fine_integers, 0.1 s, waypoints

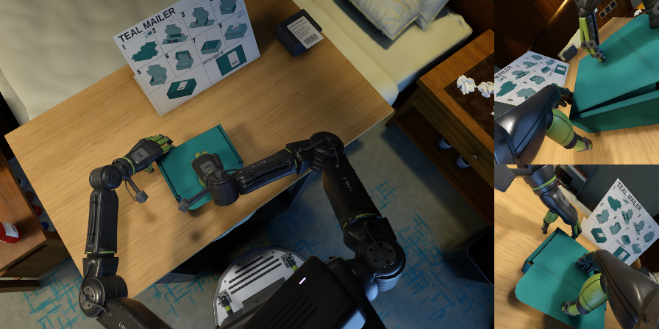R 465 4 96, 1 0 -100, 100 1 1, 78, tips 15 0 124, 21 93 126, 4 93 125, -12 94 122, -27 92 108. L 605 96 46, 14 -22 -96, -32 91 -26, 84, tips 15 3 124, 20 -97 125, 4 -96 125, -13 -97 121, -28 -97 106. Base. Camera 155 45 1125, 26 -15 -95, -49 -87 1
46549,446,9592,22036,22220,109,7779,1532,24,12418,2125,9304,12573,409,9301,12517,-1241,9375,12177,-2712,9223,10806,60463,9583,4576,-5144,29764,-3759,8415,1459,268,12434,2046,-9657,12525,390,-9637,12534,-1287,-9694,12112,-2798,-9714,10611,0,0,0

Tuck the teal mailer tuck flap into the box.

46541,413,8783,22103,22250,27,7704,1469,98,12438,2121,9279,12569,410,9321,12518,-1237,9396,12176,-2779,9478,10725,60380,9553,4549,-5307,29729,-3740,8289,1462,235,12416,2116,-9654,12530,396,-9579,12496,-1283,-9697,12109,-2824,-9729,10642,22,13,-1
